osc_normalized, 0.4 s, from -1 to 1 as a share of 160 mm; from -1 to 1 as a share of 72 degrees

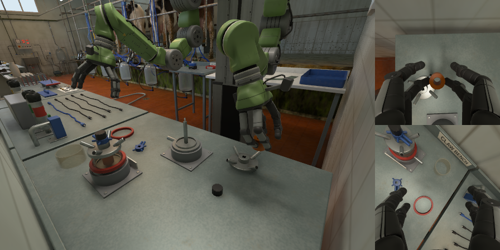R 566 -232 232, 40 -3 -91, 58 -76 28, 122, tips 18 -69 147, 18 69 147, -18 69 147, -18 -69 147. L 414 333 147, 2 40 -92, 100 -5 0, 50, tips 19 33 147, 18 -33 147, -18 -21 146, -18 21 145. Base. Camera 827 438 383, -67 -60 -44, -65 76 -4

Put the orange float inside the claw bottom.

[0.000, 0.000, 0.000, 0.000, 0.000, 0.000, -0.94, 0.000, 0.000, 0.000, 0.000, 0.000, 0.000, 0.000, 0.000, 0.000, 0.000, 0.000, 0.000, 0.057, -0.528, 0.129, 0.003, -0.001, -0.223, 0.20, 0.000, 0.000, 0.000, 0.000, 0.000, 0.000, 0.000, 0.000, 0.000, 0.000, 0.000, 0.000, 0.000, 0.000, 0.000]
